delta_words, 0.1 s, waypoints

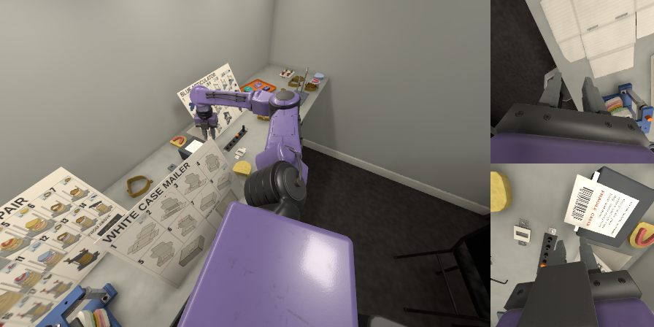R -174 550 604, -1 100 0, -100 -1 3, 28. L -460 490 -343, 0 100 0, -47 0 88, 39. Base. Head -71 52. Camera 671, 0 79 62, 100 0 0

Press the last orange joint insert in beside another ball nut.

R right 47 down 8 away 52 cw 7 tipright 1 L right 0 tipaway 0 B500500499 E501500
